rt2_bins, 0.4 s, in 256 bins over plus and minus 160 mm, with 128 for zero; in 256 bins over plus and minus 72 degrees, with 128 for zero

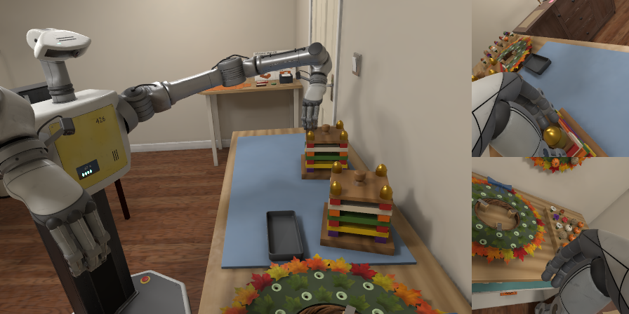R 544 -341 260, 0 0 -100, 98 -17 0, 30, tips 15 28 134, 25 73 135, 7 74 135, -11 74 132. L 636 543 172, 0 -1 -100, -7 100 -1, 35, tips 14 -24 134, 25 -75 135, 7 -76 136, -11 -75 132. Base. Camera 928 -536 558, -46 79 -42, 88 47 -8

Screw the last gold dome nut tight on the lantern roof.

0 128 128 128 128 128 128 181 128 128 128 128 128 128 128 128 128 128 128 128 128 128 128 129 128 155 167 128 127 128 128 128 128 128 128 128 128 128 128 128 128 128
